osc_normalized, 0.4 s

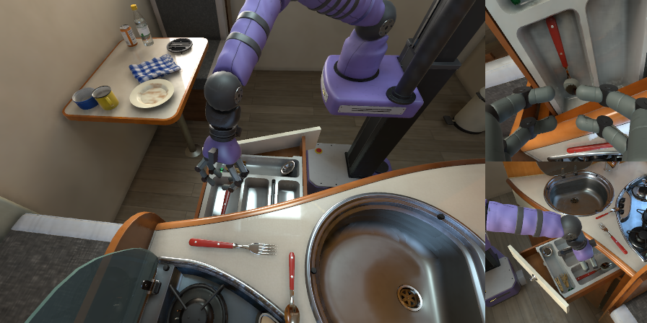R 486 550 908, 9 33 -94, -96 29 1, 20, tips 18 -18 131, 18 18 131, -18 18 131, -18 -18 130. Camera 358 823 1426, 13 -56 -82, -99 -13 -7

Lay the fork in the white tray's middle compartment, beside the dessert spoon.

[-0.047, 0.148, 0.188, 0.153, -0.061, -0.419, 0.68, 0.000, 0.000, 0.000, 0.000, 0.000, 0.000, 0.000, 0.000, 0.000, 0.000, 0.000, 0.000]
